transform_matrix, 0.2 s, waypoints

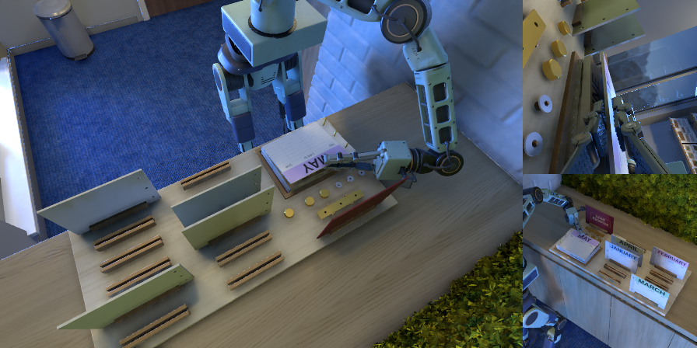R 488 -80 77, -52 -85 -11, -12 -6 99, 10. Base. Camera 723 -443 687, -41 26 -87, 49 87 3
matrix: 0.847 -0.117 -0.518 0.488 -0.527 -0.056 -0.848 -0.080 0.071 0.992 -0.109 0.077; gripper: 0.010
base: 0.000 0.000 0.000

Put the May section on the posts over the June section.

matrix: 0.871 -0.142 -0.470 0.500 -0.484 -0.096 -0.870 -0.069 0.079 0.985 -0.153 0.077
base: 0.000 -0.001 -0.001
